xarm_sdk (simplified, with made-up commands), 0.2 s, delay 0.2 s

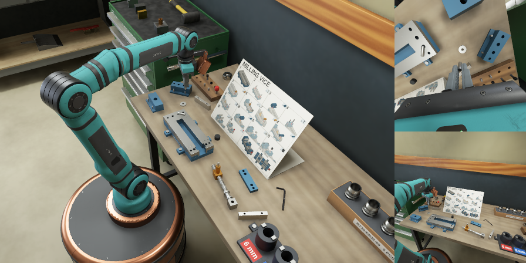R 433 139 952, 0 1 -100, 27 96 1, 9. Camera -142 -941 1842, 36 62 -70, 87 -50 1
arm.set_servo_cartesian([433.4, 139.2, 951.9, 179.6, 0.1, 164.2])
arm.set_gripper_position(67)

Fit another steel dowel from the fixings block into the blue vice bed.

arm.set_servo_cartesian([333.8, 66.6, 931.8, 180.0, 0.0, 164.2])
arm.set_gripper_position(0)
